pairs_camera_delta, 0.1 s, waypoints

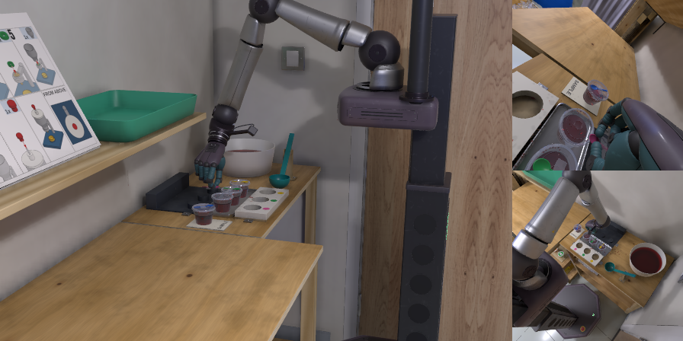R -125 54 2008, -3 98 22, -34 19 -92, 1, tips 18 34 106, 19 56 108, 7 44 66, -10 41 60, -22 40 54. Base. Camera 644, 0 -96 -26

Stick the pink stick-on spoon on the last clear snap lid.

position x=+37 y=+12 z=-28 rotation rx=+0.4 ry=-0.6 rz=-0.5 grip=-1 thumb thumb_x=+0 thumb_y=+3 thumb_z=-1 index index_x=+0 index_y=-2 index_z=-1 middle middle_x=+0 middle_y=+0 middle_z=+0 ring ring_x=+0 ring_y=+0 ring_z=+0 little little_x=+1 little_y=+0 little_z=+1 | base forward=+0 left=+0 turn_left=+0.0
